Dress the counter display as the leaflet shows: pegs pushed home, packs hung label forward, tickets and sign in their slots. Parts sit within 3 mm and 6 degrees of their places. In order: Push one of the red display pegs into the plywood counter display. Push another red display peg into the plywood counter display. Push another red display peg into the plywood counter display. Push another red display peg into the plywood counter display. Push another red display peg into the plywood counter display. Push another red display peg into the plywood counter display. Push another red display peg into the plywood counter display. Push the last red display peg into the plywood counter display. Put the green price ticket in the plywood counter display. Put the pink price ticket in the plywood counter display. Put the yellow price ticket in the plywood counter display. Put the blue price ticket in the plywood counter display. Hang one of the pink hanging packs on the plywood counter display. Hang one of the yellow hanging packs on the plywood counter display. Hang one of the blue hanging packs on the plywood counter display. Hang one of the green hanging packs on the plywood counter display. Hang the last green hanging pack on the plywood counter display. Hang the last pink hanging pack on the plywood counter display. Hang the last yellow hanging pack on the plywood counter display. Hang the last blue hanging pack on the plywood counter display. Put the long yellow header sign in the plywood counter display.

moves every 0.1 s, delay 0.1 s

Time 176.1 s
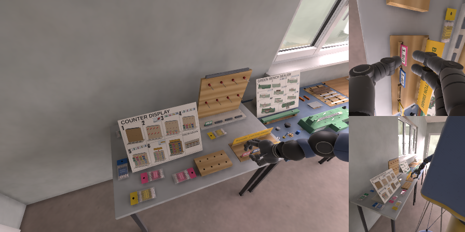C545 R607688368483585550474447581019t500478677i515520678m485520678e696561264

hold
hold
R499498500
hold
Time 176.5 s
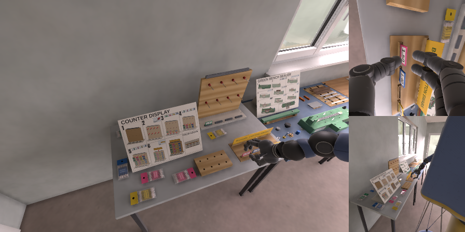C545 R607688368483585550474447581019t500478677i515520678m485520678e696560264

hold
R499499499
hold
Rt500507499i500504499m500503499
hold
Rt500507499i500504500m500504500
Rt500507498i500506500m500505500
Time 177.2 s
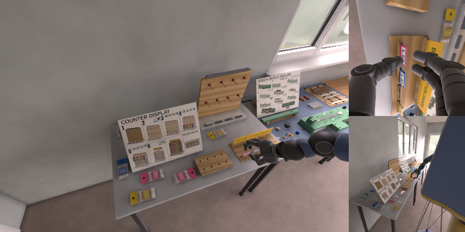C545 R606688368483585550474447581016t500484676i515523677m485522677e696560264

Rt500507499i500506501m500505501
Rt500507498i500506500m500505500
Rt500506499i500506501m500505501
Rm500505500
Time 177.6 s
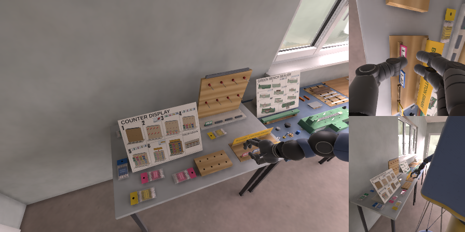C545 R606688368483585550474447581014t500492674i515529678m485528678e696561264

Rm500504500
Ri500501500
hold
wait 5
R499505498
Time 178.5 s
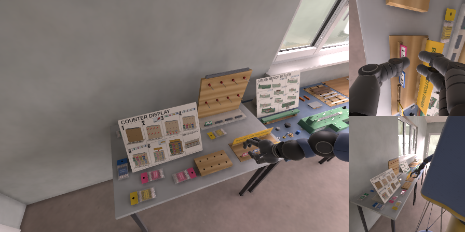C545 R606688368483585550474447581015t500495674i515532678m485532678e696561264

R499512497
R499514498500501499500e498506505
R498512499
R499512499
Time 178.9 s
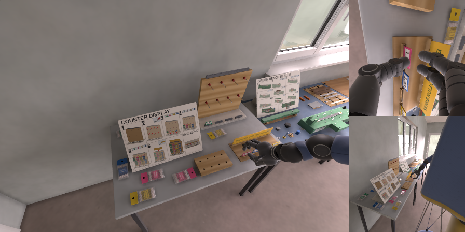C545 R606693368484585550474447581015t500495674i515533678m485532678e695562267

R499508500500500500500
R499503500
hold
hold
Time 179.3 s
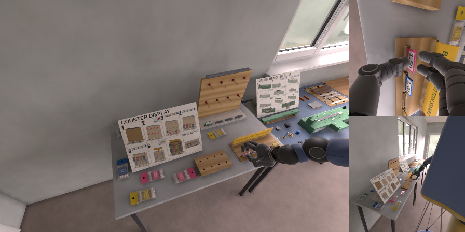C545 R606697368484585550474447581015t500495674i515533678m485532678e695563269

hold
Rt500507496i500497501m500497501
hold
Ri500497501m500497501
Ri500497501m500497501
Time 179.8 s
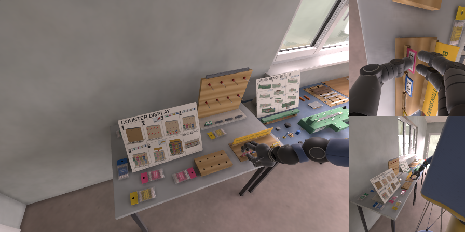C545 R606697368484585550474447581006t500501670i515530679m485529679e695563269

Rt500501499i500497501m500497501
Ri500497501m500497501
Ri500496501m500497501
Ri500495500m500496500
Ri500495500m500495500
Ri500494499m500495499
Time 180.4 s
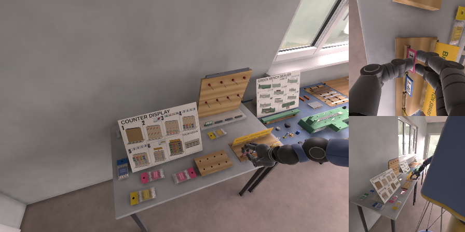C545 R606697368484585550474447581000t500502669i515524680m485524680e695563269

Ri500494499m500495499
Rt500499501i500494499m500494500
R499497499t500499501i500494499m500495500
R499490499t500499502
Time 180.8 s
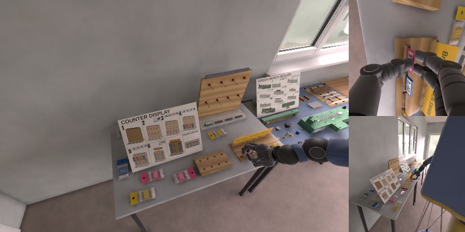C545 R606696368484585550474447581000t500500670i515520680m485521681e695563268

R498480500
R493468505
R488459513t500502499
R479457527
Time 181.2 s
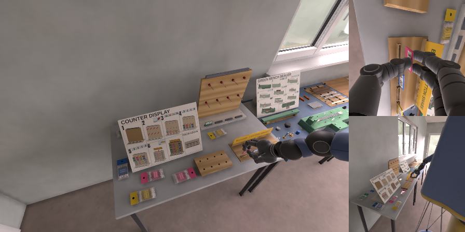C545 R604684371484585551474447581000t500499672i515519680m485520681e695561267

R474462539500500499500
R474476550499500498500
R478490556499500497500
R480501559499500497500e473495565
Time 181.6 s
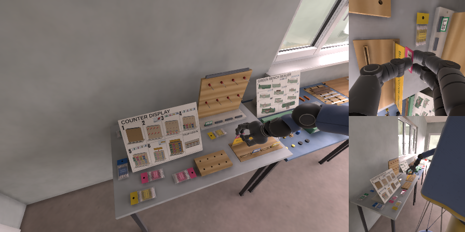C545 R594674391485586549473448581000t500499671i515519680m485520681e689559289

R481508559499500496500e470497565
R479512559499500495500e466500566
R477515557499500495500e462502563
R479513550499500495500
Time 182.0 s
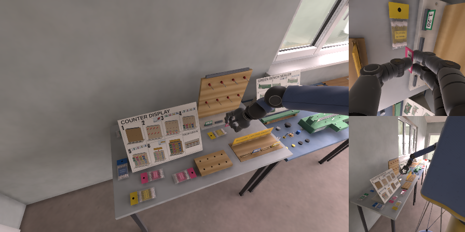C545 R585679417490588547470452582000t500499671i515519680m485520681e674558317

R483512540499500496500
R488513528499500497500
R491511518500500497500
R495507509e488503513
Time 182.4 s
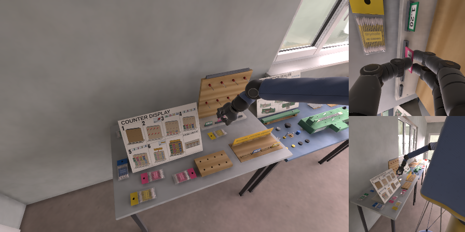C545 R580686431495589545467456583000t500499671i515519680m485520681e663561331

R498504502
hold
hold
R498499499497503497500
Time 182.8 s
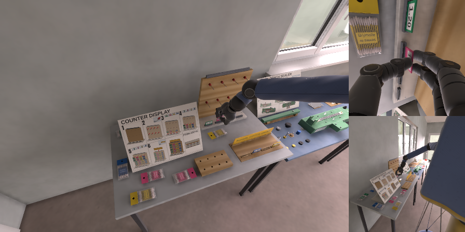C545 R580687432495589546467455583000t500499671i515519680m485520681e661560333

R498500499494505495500
R497502500496504496500
R498505499
R498503497
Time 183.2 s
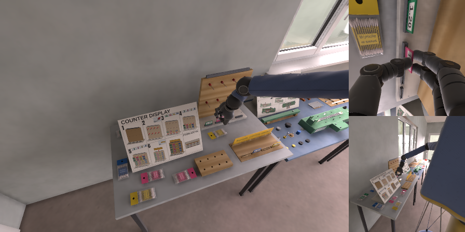C545 R580688431502591541470461587000t500499671i515519680m485520681e657560338

R496500497499500500500
R496499498499500503500
R498500500498500505500
R502501500498500507500
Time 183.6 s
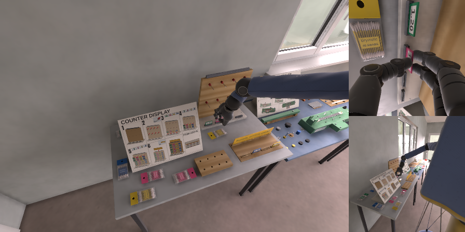C545 R579689431498592539471462588000t500499671i515519680m485520681e657561337

R503501500498500508500
R502503499498500506500
R500504499
hold
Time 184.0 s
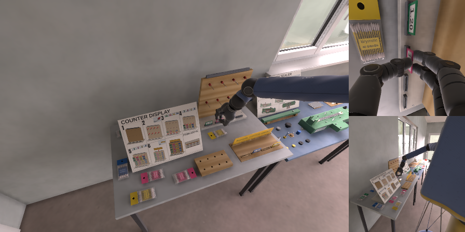C545 R579691432491592537474462589000t500500671i515519680m485520681e660563334

R499499499
hold
hold
Rt500493503i500503499m500503499
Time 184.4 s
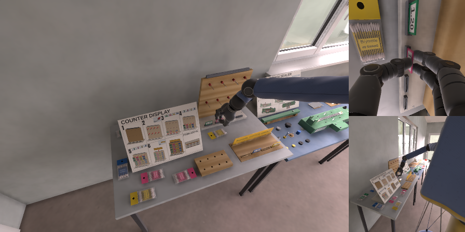C545 R580691432491592537474462589000t500500671i515519680m485520681e660563334

Rt500490505
Rt500489505i500503499m500503499
Rt500496502i500504499m500504499
Rt500502499
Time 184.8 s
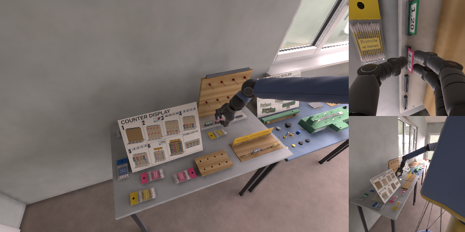C545 R580691431491592537474462589011t500490676i515522679m485523680e660563334

Rt500504498i500503499m500503499
Rt500504498i500504499m500503499
Ri500504500m500503499
Ri500505500m500504499
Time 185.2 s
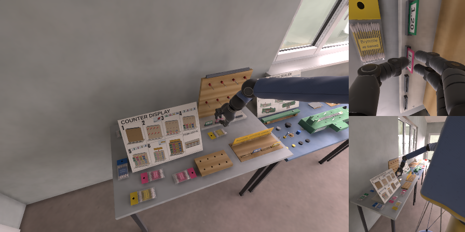C545 R580691431491592537474462589010t500494674i515526678m485527678e660563334

Ri500505500m500505500
Ri500505500m500505500
hold
R499497499
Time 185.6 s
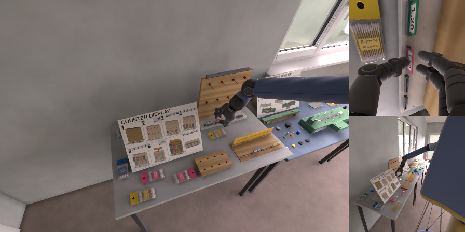C545 R580691431491592537474462589015t500494674i515532678m485532678e660563334

R500490498e501496499
R500483496e502490498
R501481489500495498500e504489495
R502485480498489495500e507492493
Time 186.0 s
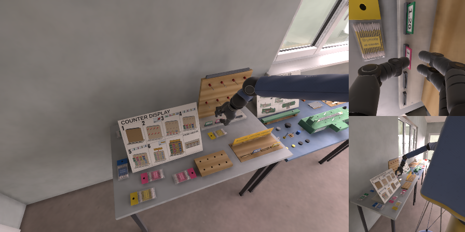C545 R580687429491593537471462588016t500494674i515532678m485533678e662559333

R502489470497481491500e505491494
R500491464496473489500e504486496
R498490461494469488500
R494485462493467488500
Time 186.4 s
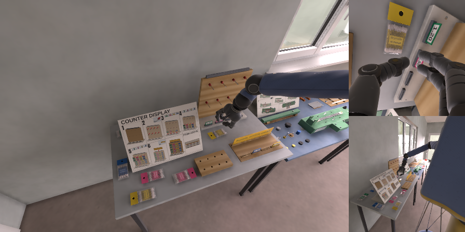C545 R580682415492596529437473573016t500494674i515532678m485533678e664553330

R490482464493465488500
R487479467493464489500e492480508
R485477467492465491500e489477510
R484477467492465492500
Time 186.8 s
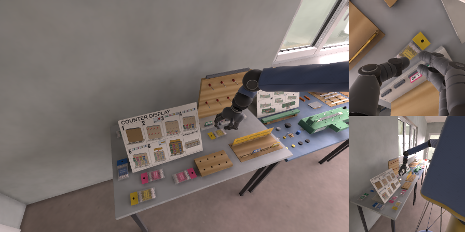C545 R575675400496599516406490532016t500494674i515532678m485533678e661545332

R486480467491464493500
R489483468491465494500
R494488473492468496500e492486506
R498493478493474497500e495490504
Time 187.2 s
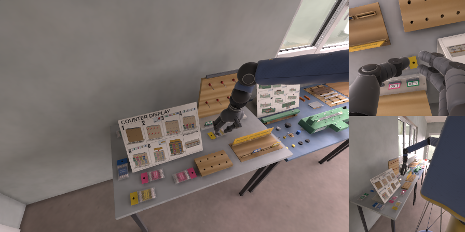C545 R572668387499600504402499482016t500494674i515532678m485533678e658538335

R499496487495485498500
R499498495498495499500
hold
hold
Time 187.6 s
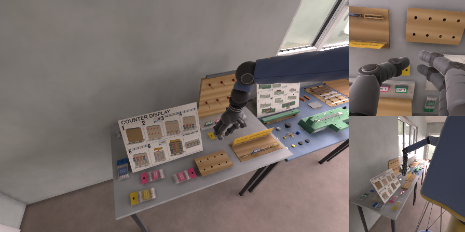C545 R572667384500600500405500469016t500494674i515532678m485533678e657537336

Rt500482503i500493500m500493500
Rt500475503i500502500m500501500
Rt500469503i500511500m500511500
Rt500470501i500519500m500519500
Rt500468500i500522501m500526500
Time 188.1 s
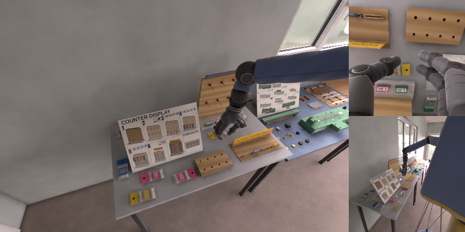C545 R572667384500600500405500469046t500468677i515536678m485536678e657537336

Rt500475500i500526500m500526500
Rt500469499i500529499m500528499
Rt500469499i500531499m500529499
Rt500471499i500524500m500523500
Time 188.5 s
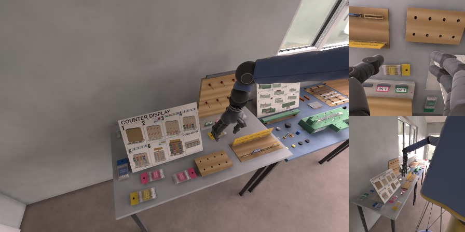C545 R572667384500600500405500469112t500432677i515567679m485568678e657537336

Rm500514501
Rt500506502i500489499m500488500
Rt500522500i500489500m500489500
Rt500518500i500491499m500491499
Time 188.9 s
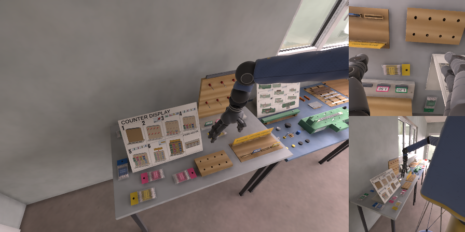C545 R572667384500600500405500469140t500416678i515578679m485578679e657537336

Rt500509498i500491499m500492499
Rt500501499i500490500m500490500
Rt500502500i500489500m500489500
Rt500505500i500488500m500489500
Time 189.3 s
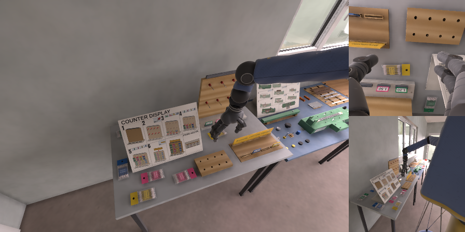C545 R572667384500600500405500469114t500430677i515567678m485567678e657537336

Rt500507500i500489500m500489500
Rt500508500i500489500m500489500
Rt500508500i500488500m500489500
Rt500508500i500488500m500488500
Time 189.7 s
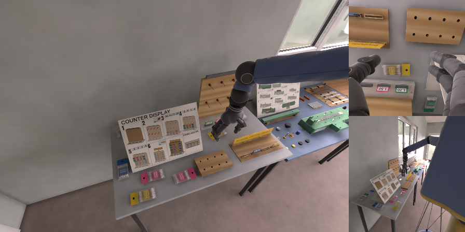C545 R572667384500600500405500469094t500437677i515554678m485554678e657537336

Rt500508500i500488500m500488500
Rt500509500i500488500m500488500
Rt500509500i500488500m500488500
Rt500511500i500488500m500488500
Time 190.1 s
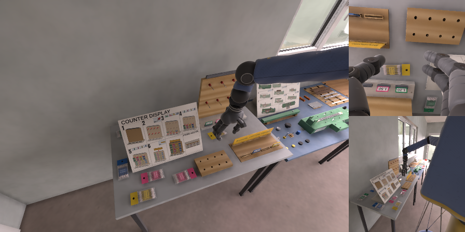C545 R572667384500600500405500469070t500447677i515540678m485540678e657537336

Rt500512500i500487500m500487500
Rt500512500i500487500m500487500
Rt500512500i500489500m500489500
Rt500513500i500494500m500494500
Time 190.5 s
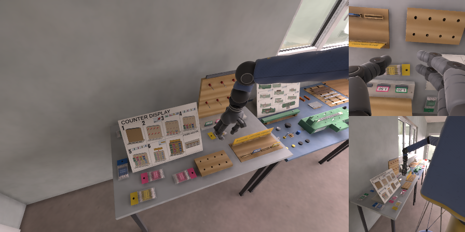C545 R572667384500600500405500469042t500461677i515525678m485526679e657537336

Rt500513500i500497500m500496500
Rt500506499i500498499m500498499
Rt500503499i500496499m500496499
Rt500505500i500499500m500499500
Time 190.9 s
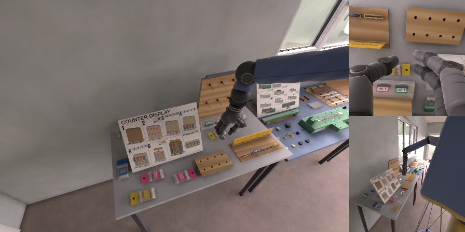C545 R572667384500600500405500469025t500473677i515520678m485520678e657537336

Rt500505499i500498499m500497499
Rt500508498i500496499m500496499
Rt500502500i500501500m500501500
hold
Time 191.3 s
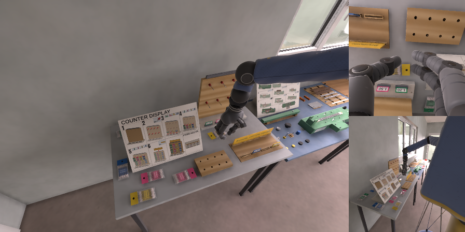C545 R572667384500600500405500469015t500479675i515517677m485517677e657537336

hold
R505496499503510501500
R514495498507521503500
R532500497509527505500
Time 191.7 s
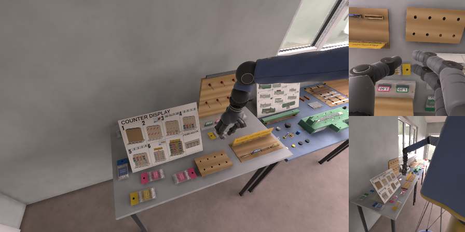C545 R573667384499600503402500479019t500479676i515519678m485520678e662538331

R547506497509529506500e548518443
R556511498509528507500e547520436
R558514498508526507500e544522432
R559514498507524508500e538522432
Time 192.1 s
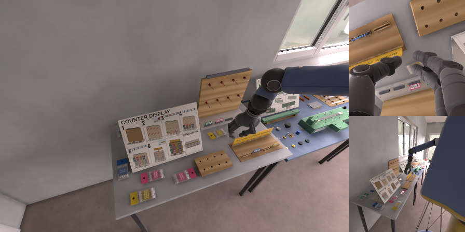C545 R594670384494598517402491520019t500479676i515520678m485520678e681546306

R560513499507524508500
R560512499507524509500
R560512498506523509500
R561511498506522510500
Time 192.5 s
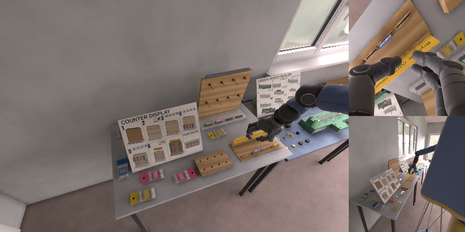C545 R620677384490595529418475552019t500479676i515520678m485520678e693555277

R560511499506523511500
R559512499506524512500
R555513499506524514500
R540513499506523514500
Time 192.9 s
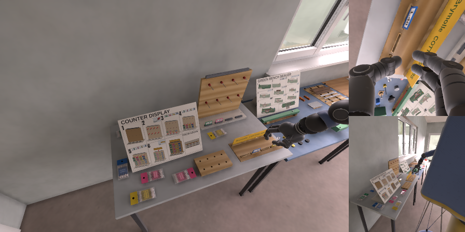C545 R646683384486590541446459573019t500479676i515520678m485520678e697560255

R524511499505520512500
R509509499504513508500
R502507499502506504500
R499503499
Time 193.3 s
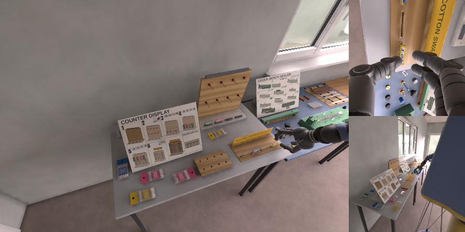C545 R656688384484585550473448581019t500479676i515520678m485520678e697560250

hold
R498498499501500500500
R498498499
hold
